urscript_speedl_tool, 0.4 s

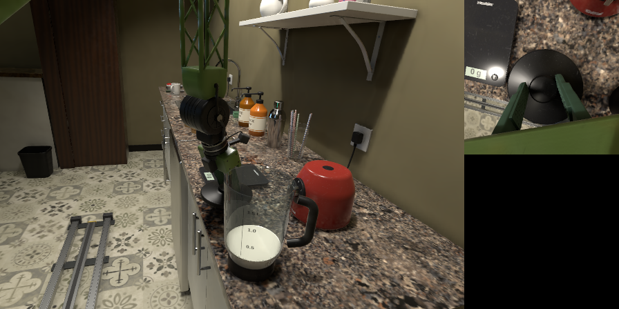R 15 369 684, 29 92 26, 67 0 -74, 51. Base. Camera 441, 2 37 93, 100 -6 0

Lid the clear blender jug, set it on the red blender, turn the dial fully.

speedl(in_tool([0.087, 0.038, -0.251, -0.03, 0.00, 0.06]), a=5)
rq_move(154)
set_base([0.000, 0.000, 0.000])
